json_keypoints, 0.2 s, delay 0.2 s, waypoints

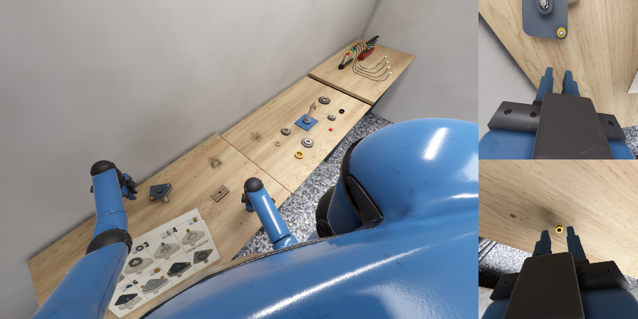R 353 -237 39, 0 0 -100, 81 -58 0, 30. L 640 244 118, 0 0 -100, -96 29 0, 20. Base. Head -28 55. Camera 94 -34 910, 51 -27 -82, -47 -88 0
{"right": {"points": [353.2, -236.2, 159.0, 332.7, -221.9, 39.0, 373.8, -251.2, 39.1]}, "left": {"points": [639.4, 244.5, 237.6, 620.2, 250.4, 117.6, 658.8, 238.5, 117.7]}, "base": [0.0, 0.0, 0.000], "head": [-0.488, 0.959]}

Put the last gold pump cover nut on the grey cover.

{"right": {"points": [354.4, -237.2, 150.2, 335.0, -223.8, 30.2, 373.3, -251.7, 30.2]}, "left": {"points": [639.8, 244.3, 236.4, 620.2, 250.7, 116.5, 658.6, 238.4, 116.4]}, "base": [0.0, -0.4, -0.001], "head": [-0.486, 0.959]}
